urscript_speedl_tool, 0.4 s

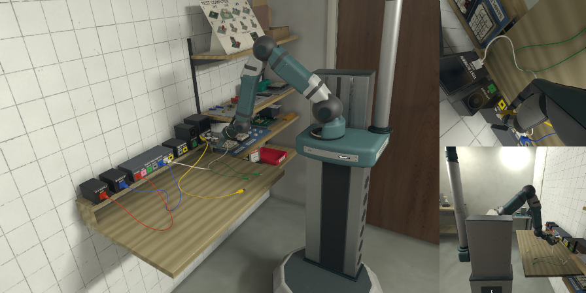R -141 592 1460, -93 -10 36, -5 99 15, 2, tips 16 34 124, 16 56 126, 6 45 63. Base. Camera 1589, -4 40 91, 99 11 0

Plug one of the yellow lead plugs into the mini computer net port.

speedl(in_tool([-0.117, -0.004, 0.058, 0.03, -0.19, 0.02]), a=5)
rq_move(255)
set_thumb([0.000, 0.000, 0.000])
set_index([0.000, 0.000, 0.000])
set_middle([0.000, 0.000, 0.000])
set_base([0.000, 0.000, 0.000])
